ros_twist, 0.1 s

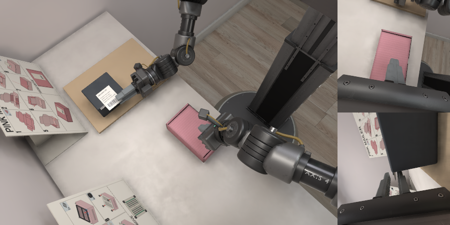R 565 -343 89, 100 -6 0, 0 0 -100, 19. L 438 -55 114, 4 -56 -83, -100 -5 -1, 0. Base. Camera 658 107 864, -22 -34 -91, -74 67 -7

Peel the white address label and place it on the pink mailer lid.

right_twist: {linear: {x: 0.000, y: 0.000, z: 0.000}, angular: {x: 0.00, y: 0.00, z: 0.00}}
right_gripper: {position: 0.017}
left_twist: {linear: {x: 0.000, y: 0.000, z: 0.000}, angular: {x: 0.00, y: 0.00, z: 0.00}}
left_gripper: {position: 0.000}
cmd_vel: {linear: {x: 0.000, y: 0.000}, angular: {z: 0.00}}
